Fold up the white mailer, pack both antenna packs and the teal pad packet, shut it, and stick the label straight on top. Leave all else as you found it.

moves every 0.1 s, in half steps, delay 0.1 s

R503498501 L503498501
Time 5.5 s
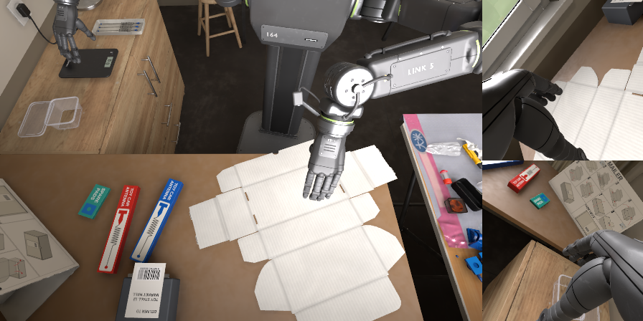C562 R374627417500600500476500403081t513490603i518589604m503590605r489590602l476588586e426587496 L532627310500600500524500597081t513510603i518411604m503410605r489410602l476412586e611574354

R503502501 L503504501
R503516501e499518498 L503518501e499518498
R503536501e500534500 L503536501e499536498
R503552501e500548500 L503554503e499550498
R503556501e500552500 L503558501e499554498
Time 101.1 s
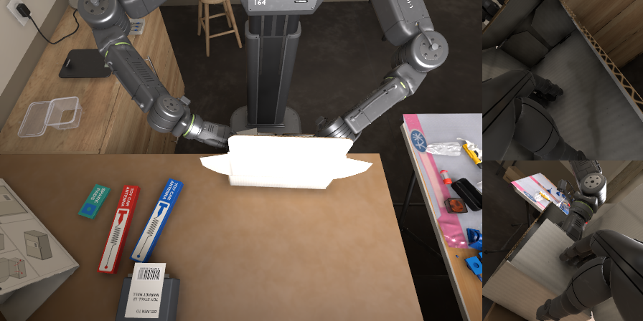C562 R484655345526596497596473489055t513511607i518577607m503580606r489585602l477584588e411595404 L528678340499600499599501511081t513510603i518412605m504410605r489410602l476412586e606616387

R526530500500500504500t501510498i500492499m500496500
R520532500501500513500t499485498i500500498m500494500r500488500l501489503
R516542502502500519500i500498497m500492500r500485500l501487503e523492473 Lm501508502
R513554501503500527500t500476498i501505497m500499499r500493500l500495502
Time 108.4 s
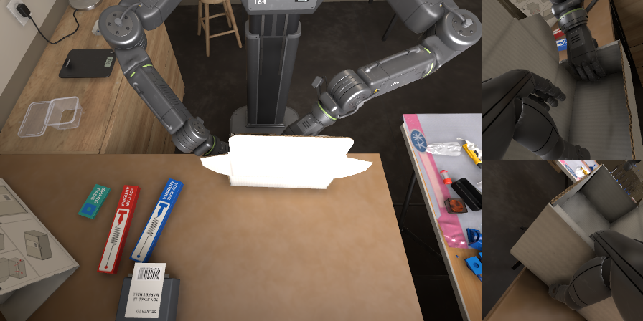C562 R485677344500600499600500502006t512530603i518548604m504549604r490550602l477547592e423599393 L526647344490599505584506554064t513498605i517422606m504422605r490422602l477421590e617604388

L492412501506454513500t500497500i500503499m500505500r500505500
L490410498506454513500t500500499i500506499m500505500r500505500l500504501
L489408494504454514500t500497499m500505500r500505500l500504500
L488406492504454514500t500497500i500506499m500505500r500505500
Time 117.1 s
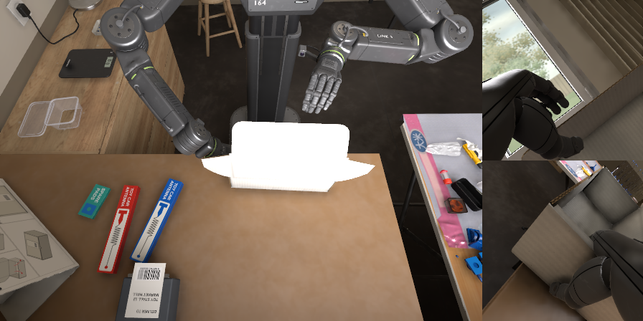C562 R486677342500600500600500503004t512532603i517549605m504549604r490548601l476547592e424599392 L533614347467563429523578558040t512486604i518435606m503434606r489434602l477432592e626615401

Ri497483492r500498500 L543500503523518462500t500502500i500498500r500498500
Rt501528485m500495498l499500500 L541500504523516462500t500502500i500498500m500498500r500498500l500498500
L541500504525516461500t501502500i500498500m500498500r500498500l500498500e533420510
L541500504525516461500t501502500i500498500m500498500r500498500
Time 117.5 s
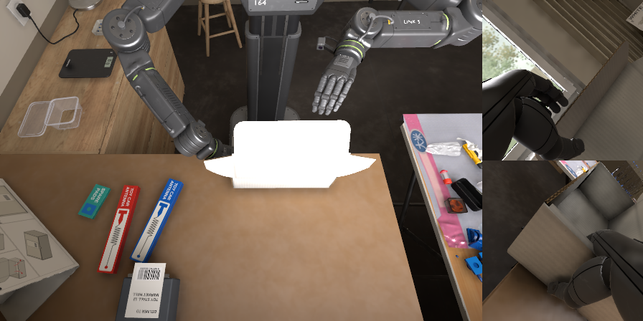C562 R487677341500600500600500504004t514531604i521548605m503548604r489548601l477547592e425599391 L540615347477578441545562564044t512489604i518432606m503432606r489432602l477430592e635602403

Rr501497499l501499500 L542502502522518460500t500502500i500498500m500498500r500498500l500498500
L542504502521520463500t500503500i500498500m500498500r500498500
L540504502517522464500i500498500m500498500r500498500l500498500
L540502502515522465500t500502500i500498500m500498500r500498500
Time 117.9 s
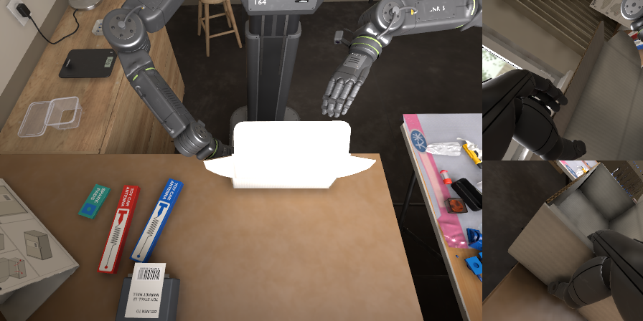C562 R487677341500600500600500504004t514532603i521548605m503548604r490547601l477547592e425599391 L548616348490588454564541565049t513491604i518430606m503430605r489430602l477427592e639591406

L543504503512524467500t500502500i500498500m500498500r500498500l500499500
L543504503509526470500t500502500i500498500m500498500r500498500l500498500
L543506503505530472500t500503500i500498500m500498500r500498500
Rt501528486i496483492 L542506502503532472500i500498500m500498500r500498500l500498499
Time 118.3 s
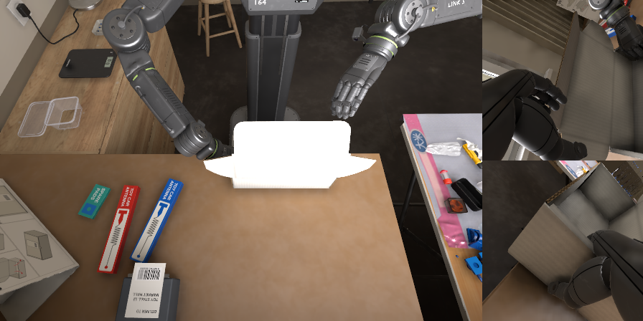C562 R487677341500600500600500504004t514532603i521548605m503548604r490547601l477547592e425599391 L555617348501592460579523556054t513494604i518428606m503428605r489427602l477425592e641585409

L544506501500534476500t500503500i500497500m500497500r500497500l500498499
L545508503499536477500l500497499
R500500500 L546508502498538479500t500503500i500497500m500497500r500497500l500496499
Ri502484493 L546510502494540481500l499496498
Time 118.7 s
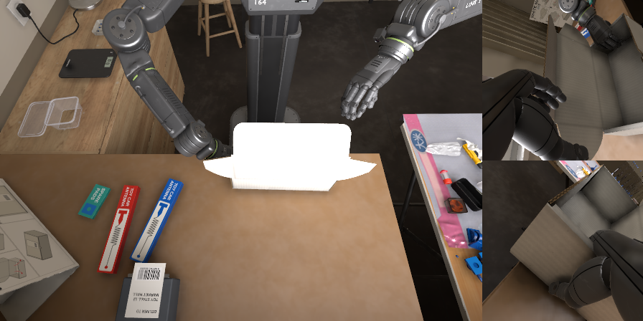C562 R487677341500600500600500504004t513532604i514548605m503548604r490547601l477547592e425599391 L563618348507591459592511539059t513497604i518425606m503425605r489424602l477425592e644582413

L546510502492542482500t500503500i500497500m500497500r500497500l500497499
L546510502490544482500t500503500l500497499
L548510501491544484500t500503500i500497500m500497500r500497500
L546508502491546484500t500503500m500497500r500497500l500498499
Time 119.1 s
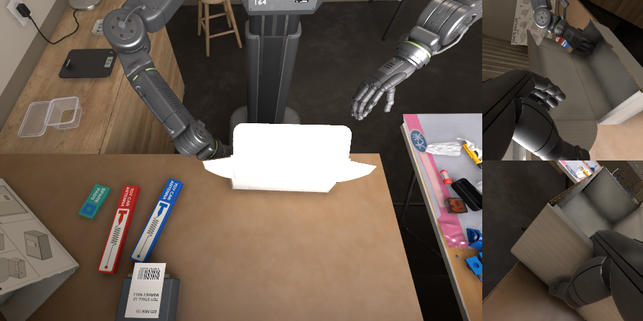C562 R487677341500600500600500504004t512532604i513548605m503548604r490547601l477546592e425599391 L571620348505588454599502515066t512500604i518421606m503422605r489421603l477420590e647582419

Rt501527486l500499500 L548508499491546484500i500498500l500498499
L548508499491546484500t500503500i500497500m500497500r500497500l500497499
L548510499491544484500
L544510501491542484500
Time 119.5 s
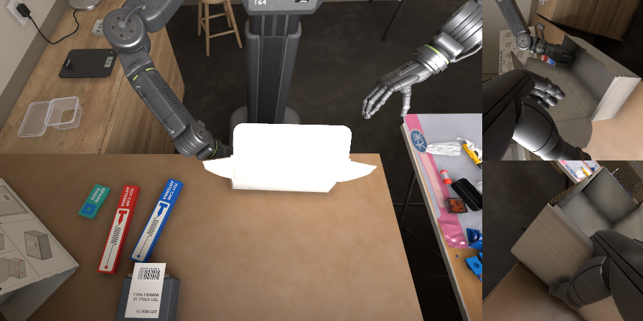C562 R487677341500600500600500504004t512532603i514548605m503548604r490547601l477546592e425599391 L579622347500586449599493488073t512504604i518418606m503418606r489418603l477418589e648583422

Ri503483492r500497499l499500500 L531506502493530488500
hold
hold
hold
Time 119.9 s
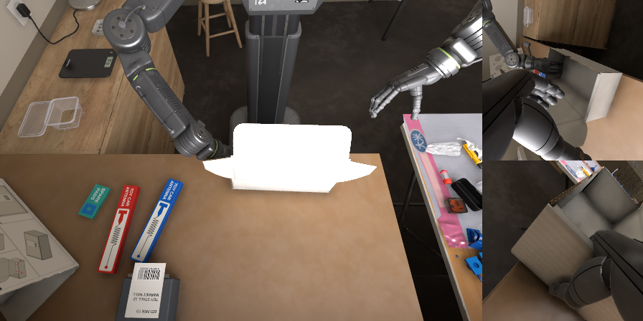C562 R487677341500600500600500504004t512532603i514548604m503548604r490547601l476546592e425599391 L584623347496584446595487473075t512504604i518417606m503417606r489417603l477417588e648583423

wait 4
L497498503
Rt500527486i503482492
hold
hold
B502498501
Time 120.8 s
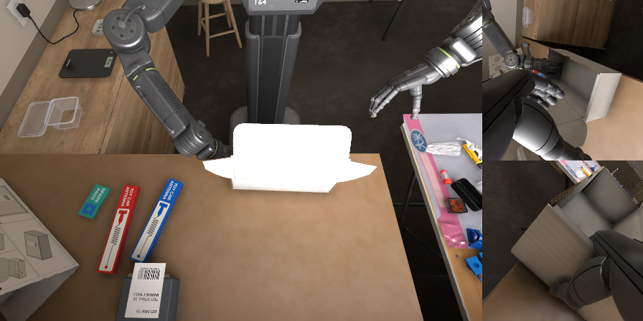C562 R487677341500600500600500504004t512532603i514548605m503548604r490547601l475546592e425599391 L584623347496584446595486473075t512504604i518417606m503417606r489417603l477417588e648583423

B509491506
B518482512
L492500497 B527473517
B534465522
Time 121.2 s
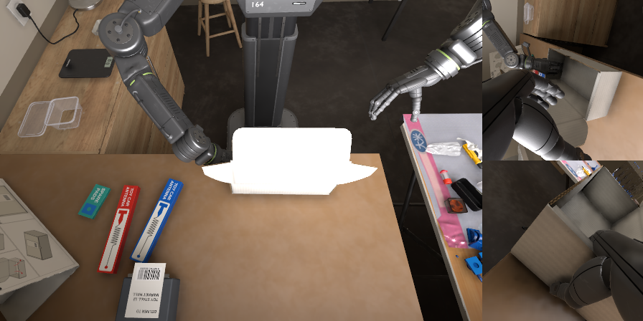C562 R485677335499600500600501506004t512532603i514548605m503548604r490547602l475546592e423599385 L582622344497584445596487475075t512504604i518417606m503417606r489417603l477417588e645583421

B539460526
B543457528
B544457528
B543458528
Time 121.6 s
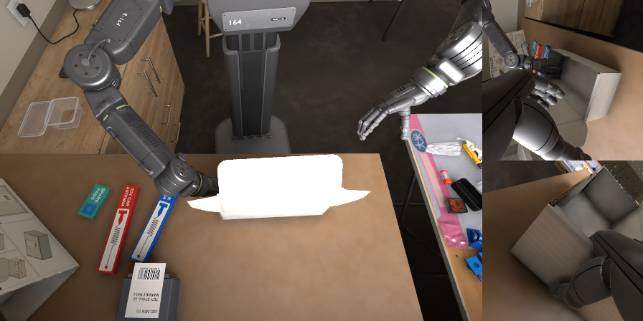C562 R477677314500600500599500514004t512532603i514548605m503548604r490547602l475546592e413599361 L573622331502584445598486483075t512504604i518417606m503417606r489417603l477417588e632583414

B539461526
B534466522
Rt499527486 L501498506500500500500 B526474517
L502498506 B517483511
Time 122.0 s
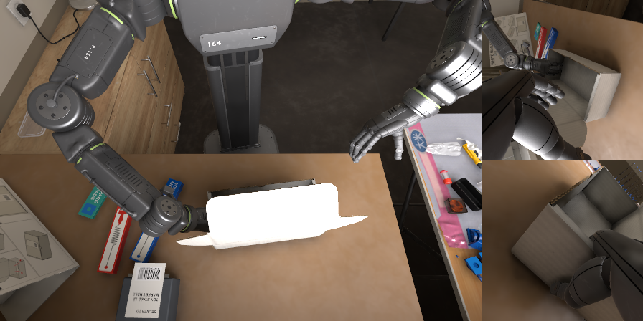C562 R472677295500600500598500521004t512532603i514548605m503548604r490547602l475546592e404599336 L567623318506584446599486490075t512504604i518417606m503417606r489417603l477417588e618583406

B508492505
hold
hold
Ri502481491l501499500
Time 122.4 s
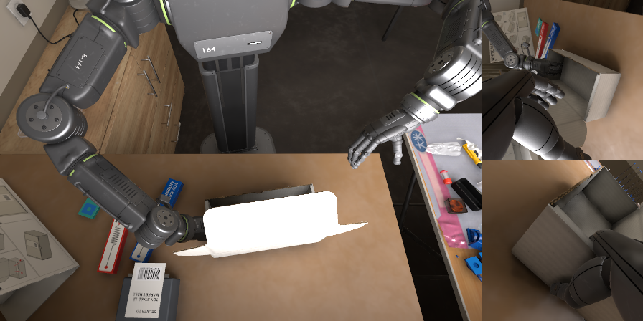C562 R472677291500600500597500523004t511532603i514548605m503548604r490547601l475546592e402599329 L566622317507584446599486491075t512504604i518417606m503417606r489417603l477417588e615583404

hold
hold
Ri500484493l500500499
hold
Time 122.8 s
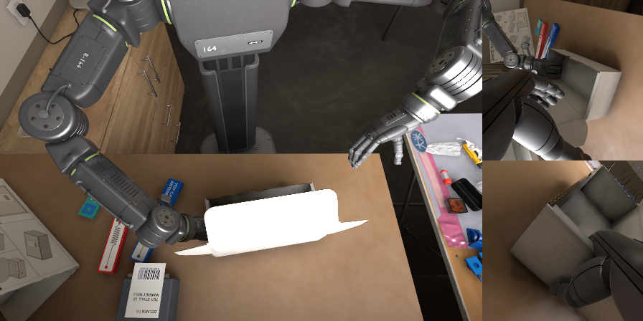C562 R472677291500600500597500523004t511532604i517548605m503548604r490547602l476546592e402599329 L566623316507584446599486491075t512504604i518417606m503417606r489417603l477417588e615583403

hold
R499498503t499517493i498491497m501497499r500498499
R501498502500498500500t499503499i499498499m500499500r500499500
Rt500499500i499501500m500501500r500501500l500501500
R503498501500496500500t500501500i500500499m499500500l500500501
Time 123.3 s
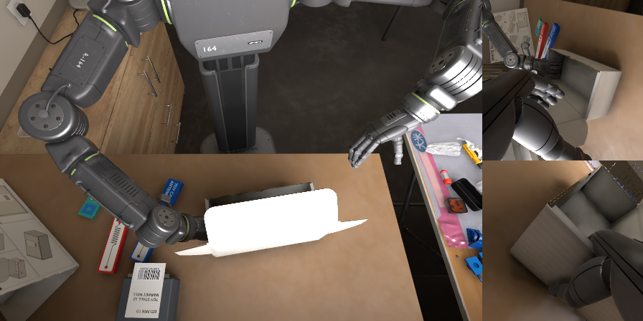C562 R472677291500600500597500523006t512530604i518549605m503548605r490548602l476547591e402599329 L566623316507584446599486491075t512504604i518417606m503417606r489417603l477417588e615583403

Rt499501500i500501500m500501500r500501500l500501501
R501496502r500501500l500501500
R501476502500502500500t499495499i500505500m500505500r500506500l500505499
R501452502500508500500t500496499i500503500m500503500r500504500
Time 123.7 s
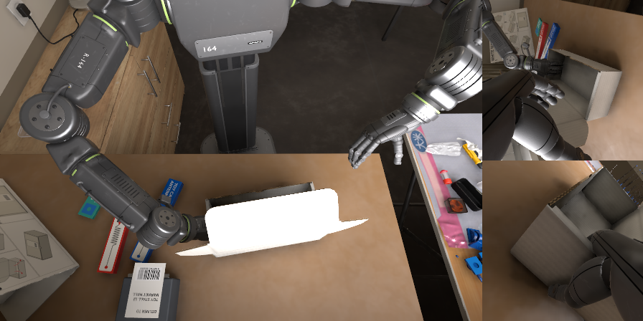C562 R472677291500600500597500524008t512529604i518551605m503550605r490549602l476548592e403599329 L566623316507584446599486491075t512504604i518417606m503417606r489417603l477417588e615583403

R501430502500512500500t501491499i500507500m500508500r500508500l500511500
R499418503500514500500t501496500i499502500m500504500r500503500l500507500
R495408504502514499500t501493501i499507500m500508501r500508500l500510500e471448508
R483406505502518499500t500497501i500503500m500503501r500504500l501504500e464444513
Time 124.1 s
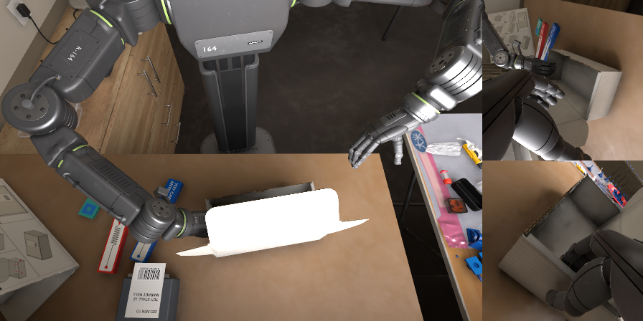C562 R473665291500600499598500518022t512522604i518556605m503557605r490556602l476558592e399594329 L566623316507584446599486491075t512504604i518417606m503417606r489417603l477417588e615583403

R453420507504524498500t500492500i500508500m501507500r500508500l501508500e448452527
R424442511506530499500t500498500i500502500m501502500r500502500l501502500e433464542
R402466516508534499500t500493500i500506500m500506500r500506500l500506500e421476558
R391488519510536498500t500498500i500502500m500502500r500502500l500502500
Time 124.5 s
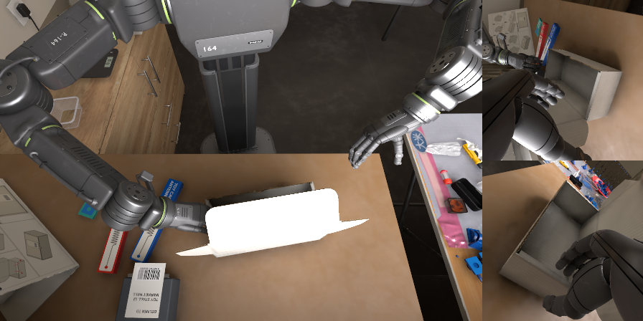C562 R464652293500600502600500503034t512516604i518563605m504563605r490563602l477565592e390585334 L566623316507584446599486491075t512504604i518417606m503417606r489417603l477417588e615583403

R388506522510536498500t500493500i500507500m500507500r500507500l500507500
R387522525511536500500t500498500i500502500m500502500r500502500l500502500
R387532527509536501500t500493500i500506500m500506500r500507500l500506500
R394534526509536501500t501490500i500510500m500510500r500510500l500508499
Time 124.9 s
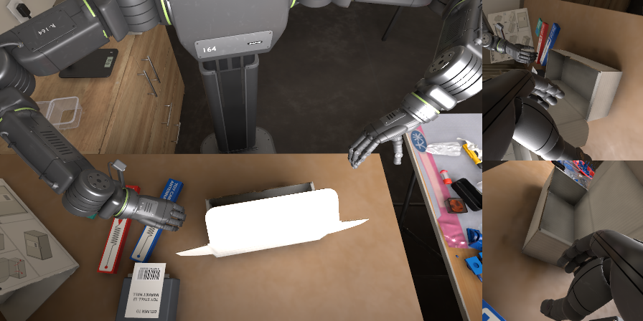C562 R446654296502600507598499482044t512511604i518568605m503568605r490568602l477570592e377584346 L566622316507584446599486491075t512504604i518417606m503417606r489417603l477417588e615583403

R424524520506526499500m500509500
Rr500505500l500504499
Rt500498500
R498500501501500502500
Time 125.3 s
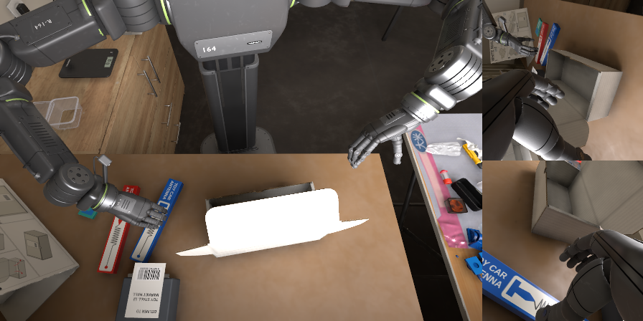C562 R434658299504599510595499468063t513502604i518578605m503577605r490578602l477578590e370586356 L566622317507584446599486491075t512504604i518417606m503417606r489417603l477417588e615583403

hold
hold
R497534503t500502500i500498500m500499500r500499500l500499501e508502488
R495570504t500504500i500497500m500497500r500497500
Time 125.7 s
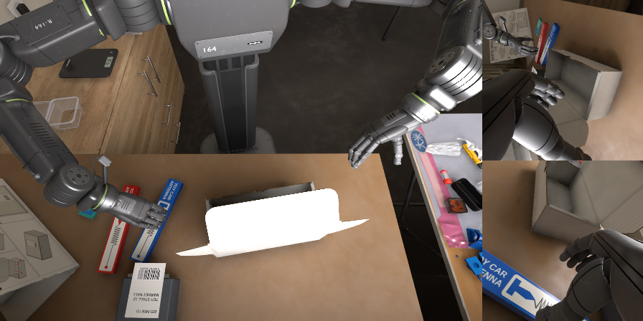C562 R434658299503599510595500468064t513501604i518578605m503577605r490578602l477579590e370586356 L566623316507584446599486491075t512504604i518417606m503417606r489417603l477417588e615583403

R493588505t500505500i500498500m500499500l500497501
R495582504t500513500i500494500m500496500r500495500l500496501
R497568503t500503500i500496500m500496500
R500556504t500510500i500494500
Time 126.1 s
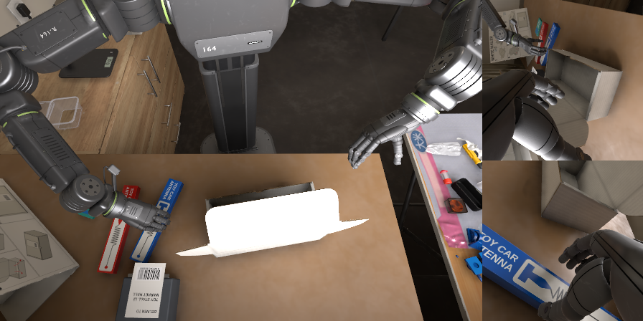C562 R433672300503599510595500469051t513510604i518573605m503574605r490573602l478573592e372589353 L566623316507584446599486491075t512504604i518417606m503417606r489417603l477417588e615583403

R499536503t500496500i499500500
Ri500501500
hold
Rt500503500i500497500m500497500r500497500l499502499
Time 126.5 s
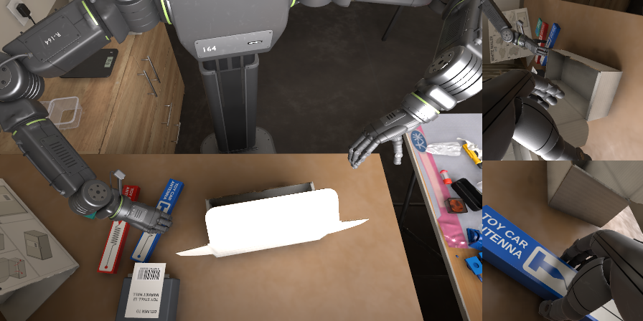C562 R433678300503599510595500468051t513508605i517571605m503572605r490572602l478571593e374593351 L566623316507584446599486491075t512504604i518417606m503417606r489417603l477417588e615583403

Rt500505500i500495500m500495500r500495500l499497499
Ri500495500m500495500r500495500l499494499
Rt500504500i500495500m500495500r500495500
Rt499500500i500495500m500495500r500495500l500499499
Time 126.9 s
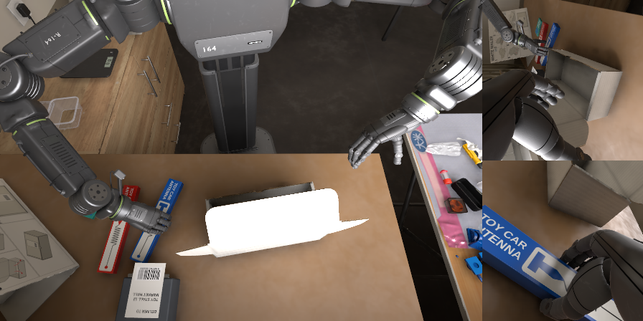C562 R433678300503599510595500468043t513512605i518567605m503567605r490567602l477566592e374593351 L566623316507584446599486491075t512504604i518417606m503417606r489417603l477417588e615583403

Rt500510499m500498500r500495500l500498500
Rt501522496i500491499m500496499r500497500
Rt503532491i500487497m500494498r500497500
R502494504i500486497r500496499
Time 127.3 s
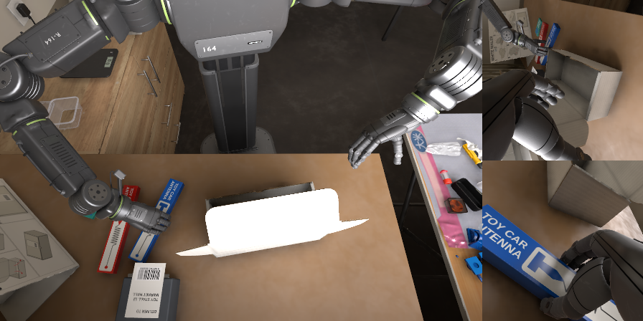C562 R433678300503599510595500468039t513513605i518565606m503565606r490564602l477564592e374593351 L566623316507584446599486491075t512504604i518417606m503417606r489417603l477417588e615583403

R501468506t501530491i500483496m500490497r500495499
R498438510t500528492
R496406515t499526493i499484497m500491498
R495392519t499523494i499487497m501493498r501497499e472458536
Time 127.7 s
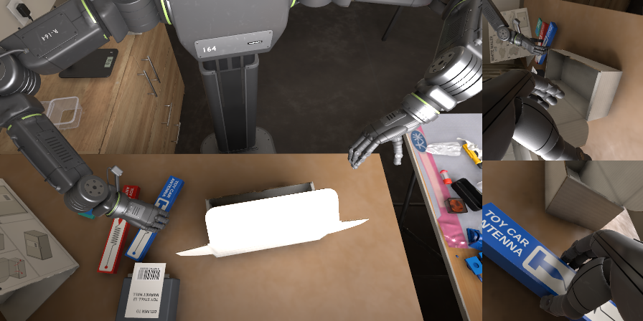C562 R433672300503599510595500468038t514515605i518565605m503565605r489564602l477564592e373591352 L566623316507584446599486491075t512504604i518417606m503417606r489417603l477417588e615583403

R498418516t498520496i500488498m501494499
R500454511t498517497i500490499
Rt498516497i500491499m500495499r500498500l500501500
Rt499516497i500492499
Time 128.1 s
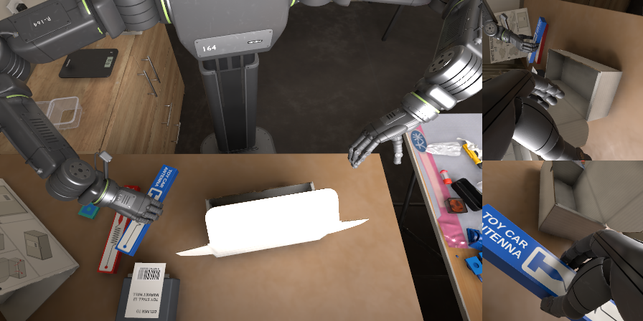C562 R432659303503599510595500468039t513513605i518564605m504564605r490564602l477564592e369585358 L566622317507584446599486491075t512504604i518417606m503417606r489417603l477417588e615583403

Rt499516497m500496499r500499500
Rt500518496i500491498m500495499r500498500
Rt500520496i500490498
R499498503t500521495i500489498m500494498r500497500
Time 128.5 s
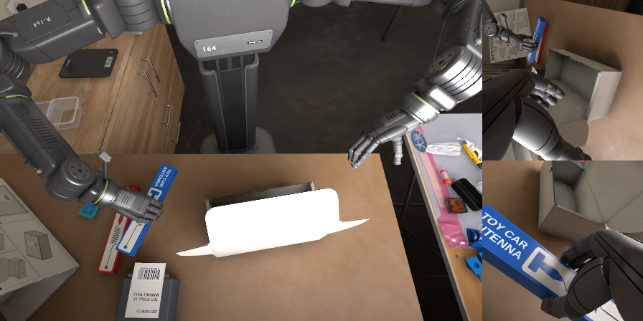C562 R432659303503599510595500468039t512513605i518565605m503565605r490565602l477565592e369585358 L566623316507584446599486491075t512504604i518417606m503417606r489417603l477417588e615583403

R497498503t501524494i500488498m500493498
Ri499487498r500496499
Rt501525494
Rt501524494
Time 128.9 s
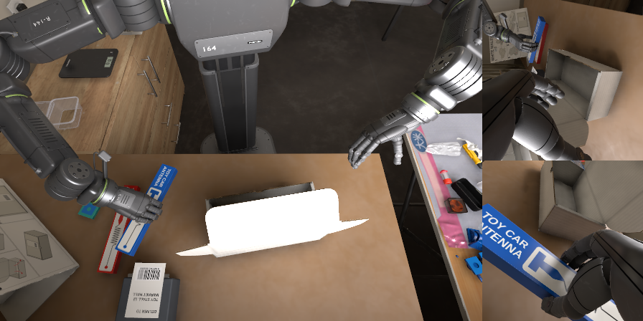C562 R432659303503599510595500468038t513514604i517565605m503565605r489565602l477565592e368585358 L566623316507584446599486491075t512504604i518417606m503417606r489417603l477417588e615583403

hold
Rt501523495i500488498
Rt500522495
R506496499500508500500t500521495m501494499r501497500
R519492494500524500500t500520496i500489498
R532486488500536500500
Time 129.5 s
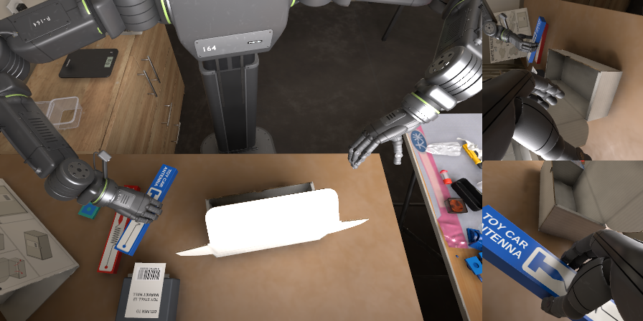C562 R432659303503599510595500467038t513514605i517565605m503565605r489564602l477565592e368585358 L566623316507584446599486491075t512504604i518417606m503417606r489417603l477417588e615583403

R538482488498544501500m500494499
R542480486498546501500
R543480488498548501500t500520496i500490498
R542482486499548498500
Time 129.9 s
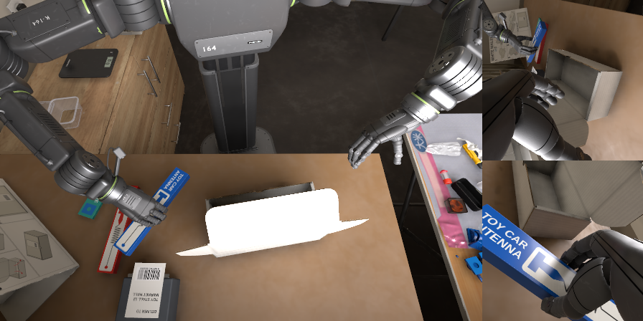C562 R438657300505599509585501447039t513513605i517565605m503565605r490565602l477565592e369584357 L566623316507584446599486491075t512504604i518417606m503417606r489417603l477417588e615583403

R542482486499548498500t500519496r500497499
R543482488499546498500
R543480488500546500500e521494467
R547482488500546500500t501521495i500489498e526494460
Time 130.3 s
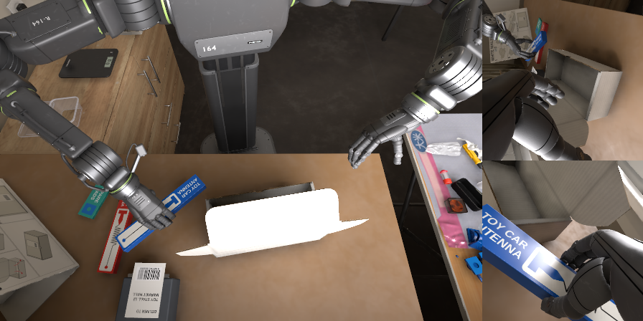C562 R445654298507599507567501426039t513513605i518565605m503565605r490564602l477565592e371583354 L566623316507584446599486491075t512504604i518417606m503417606r489417603l477417588e615583403

R552484489498544501500t501522495
R562486493497540499500
R573488497497536499500i499488498
R585490500499532498500
